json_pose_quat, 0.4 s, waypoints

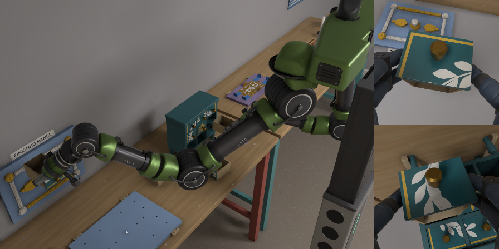R 486 -149 180, 65 14 -74, 1 98 19, 66, tips 0 -42 145, 12 40 147, -12 43 147. L 608 739 502, 67 -9 -74, 2 99 -10, 65, tips 0 40 145, 12 -41 146, -12 -43 146. Base. Camera -294 1188 1375, 49 -62 -61, -79 -61 -2
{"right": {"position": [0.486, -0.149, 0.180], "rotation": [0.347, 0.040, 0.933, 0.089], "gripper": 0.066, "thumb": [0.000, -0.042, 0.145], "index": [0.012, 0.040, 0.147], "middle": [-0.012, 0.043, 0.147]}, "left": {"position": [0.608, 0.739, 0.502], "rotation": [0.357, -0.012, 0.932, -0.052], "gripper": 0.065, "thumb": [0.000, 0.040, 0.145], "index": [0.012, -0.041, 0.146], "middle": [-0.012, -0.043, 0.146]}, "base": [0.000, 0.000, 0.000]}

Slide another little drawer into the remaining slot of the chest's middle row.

{"right": {"position": [0.532, -0.153, 0.178], "rotation": [0.349, 0.036, 0.932, 0.093], "gripper": 0.051, "thumb": [0.000, -0.016, 0.140], "index": [0.012, 0.018, 0.143], "middle": [-0.012, 0.022, 0.144]}, "left": {"gripper": 0.050, "thumb": [0.000, 0.015, 0.140], "index": [0.012, -0.022, 0.144], "middle": [-0.012, -0.020, 0.143]}}
